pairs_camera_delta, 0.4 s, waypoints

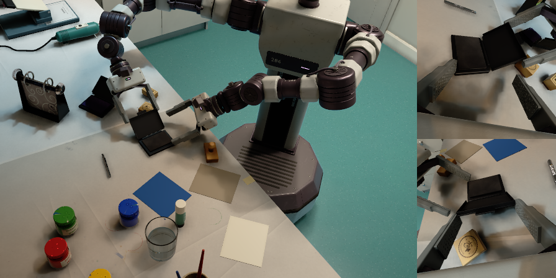R -213 -81 1348, 42 91 2, -80 38 -46, 97. L -111 -40 1347, -88 40 27, -20 -81 55, 104. Camera 1755, 7 -68 -73

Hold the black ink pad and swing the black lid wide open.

R: position x=+1 y=+3 z=+2 rotation rx=+1.3 ry=+0.0 rz=+0.2 grip=+7 | L: position x=+0 y=+3 z=+3 rotation rx=+0.9 ry=+0.3 rz=-0.8 grip=+1
